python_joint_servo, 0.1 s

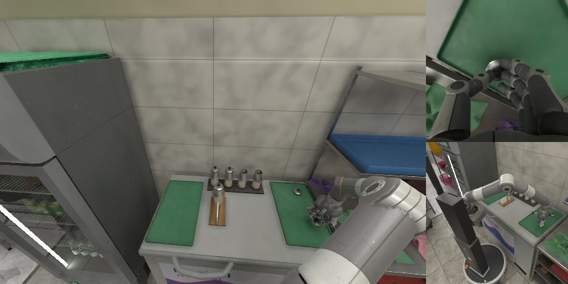R joints 74 57 24 81 -34 53 -80, 416 -543 68, 9 3 -100, 94 33 9, 12, tips 0 -16 175, 30 13 177, 0 19 179, -30 13 177. Torso joints 871. Base. Camera 28 138 901, 83 -17 -54, -20 -98 0
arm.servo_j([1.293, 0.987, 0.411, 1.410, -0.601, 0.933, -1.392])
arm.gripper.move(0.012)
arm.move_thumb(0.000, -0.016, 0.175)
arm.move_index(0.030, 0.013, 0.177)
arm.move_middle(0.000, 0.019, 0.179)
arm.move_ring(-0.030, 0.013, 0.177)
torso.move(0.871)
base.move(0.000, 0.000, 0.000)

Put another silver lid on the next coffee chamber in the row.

arm.servo_j([1.284, 0.976, 0.413, 1.415, -0.599, 0.939, -1.384])
arm.gripper.move(0.000)
arm.move_thumb(0.000, -0.012, 0.174)
arm.move_middle(0.000, 0.012, 0.177)
